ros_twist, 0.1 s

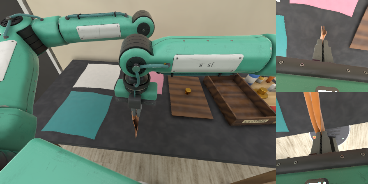R 354 116 173, -1 1 -100, 23 -97 -1, 2. L 546 165 171, 1 0 -100, 22 -98 0, 2. Base. Head 20 46. Camera 131 29 519, 65 24 -72, 34 -94 0

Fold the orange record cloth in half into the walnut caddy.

right_twist: {linear: {x: 0.000, y: 0.001, z: 0.059}, angular: {x: 0.00, y: 0.00, z: 0.00}}
right_gripper: {position: 0.002}
left_twist: {linear: {x: 0.000, y: 0.001, z: 0.061}, angular: {x: 0.00, y: 0.00, z: 0.00}}
left_gripper: {position: 0.000}
cmd_vel: {linear: {x: 0.000, y: 0.000}, angular: {z: 0.00}}
head: {pan: 0.00, tilt: 0.00}
